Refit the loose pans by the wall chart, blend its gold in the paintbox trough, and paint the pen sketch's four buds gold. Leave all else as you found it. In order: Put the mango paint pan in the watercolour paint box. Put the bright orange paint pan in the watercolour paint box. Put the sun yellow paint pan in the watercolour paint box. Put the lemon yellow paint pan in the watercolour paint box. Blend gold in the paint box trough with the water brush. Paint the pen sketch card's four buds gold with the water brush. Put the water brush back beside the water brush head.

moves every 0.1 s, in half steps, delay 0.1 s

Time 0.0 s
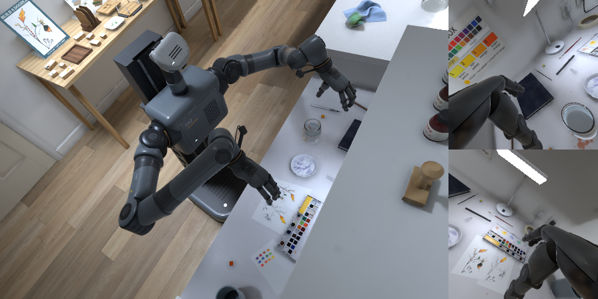C555 R487711349499600500576500435096t517487622i529606624m506607625r482607621e394688320 L562717431500600499424501565096t517513622i529394623m506393625r482393621e519725515

hold
R500498500 L500498500
R500492500e500492500 L500492500e500492500
R500484500e500482500 L500482500e500482500
R500474500e500474500 L500474500e500474500
R498468501e500468500 L498468501e498468501
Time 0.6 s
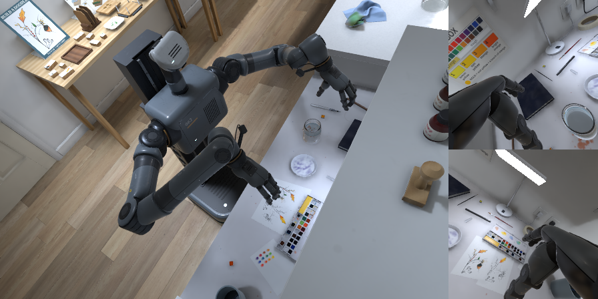C555 R487709349499600500576500435096t517487622i529606624m506607625r482607621e394684320 L562714431500600499424501565096t517513622i529394623m506393625r482393621e519722514

R498462501e500462500 L498462501e498462501
R500454500e500456500 L500454500e500456500
R500448500e501452502 L500448500e504452498
R500448500e503454501 L500448500e505452497
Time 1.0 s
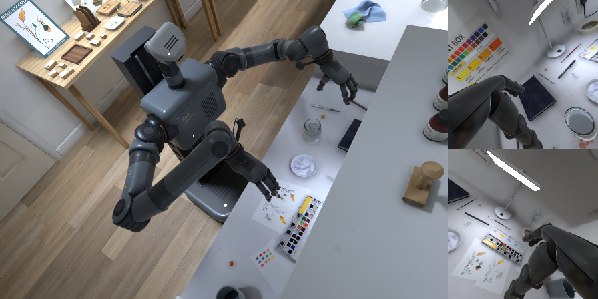C555 R487699349500600500576500435096t517487622i529606624m506607625r482607621e394675320 L562705431501600499424501565096t517513622i529394623m506393625r482393621e520712514

R500454500e500460500 L500454500e502458499
R500458500e500460500 L500458500e500460500
R500460500e500460500 L500460500e500460500
R500462500e500460500 L500462500e500460500
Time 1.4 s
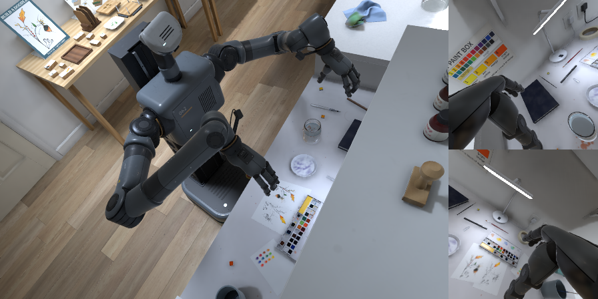C555 R487689349499600500576500435096t517487622i529606624m506607625r482607621e394666321 L562695431501600499424501565096t517513622i529394623m506393625r482393621e520703514

R500462500e500462500 L500464500e498462501
R500460500e500460500 L500460500e500460500
R498460501e500460500 L500458500e500460500
R498458501e500458500 L498456501e500458500
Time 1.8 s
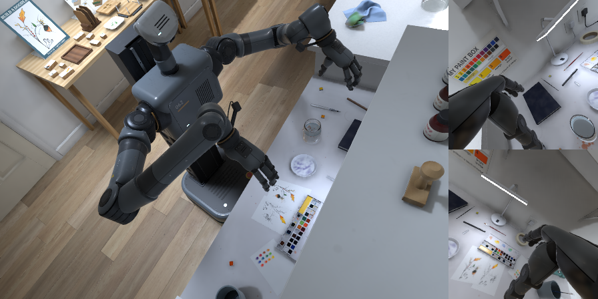C555 R487681349499600500576500435096t517487622i529606624m506607625r482607621e394658321 L562687431501600499424501565096t517513622i529394623m506393625r482393621e520694514

R500458500e500458500 L498458501e498458501
R500456500e500456500 L500458500e500458500
R500458500e500458500 L500460500e500460500
R500460500e500460500 L500460500e500460500
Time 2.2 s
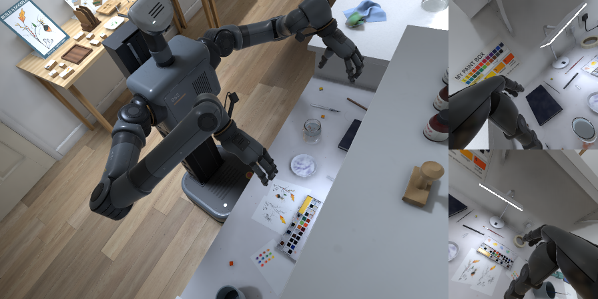C555 R487672349499600500576500435096t517487622i529606624m506607625r482607621e394648321 L562677431501600499424501565096t517513622i529394623m506393625r482393621e520685514

R500458500e500458500 L500458500e500458500
R500460500e500458500 L500458500e500458500
R500458500e500458500 L500458500e500458500
R498460501e498460501 L500460500e500460500
